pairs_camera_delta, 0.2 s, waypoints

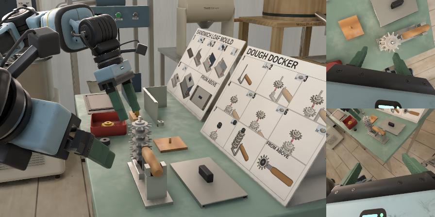R -127 53 455, 26 38 89, 93 16 -34, 110. L -84 6 872, 34 93 16, -30 27 -92, 69. Camera 434, -1 -94 -33

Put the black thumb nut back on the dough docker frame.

R: position x=+0 y=+0 z=+0 | L: position x=-23 y=+2 z=+30 rotation rx=+0.2 ry=-9.5 rz=+1.5
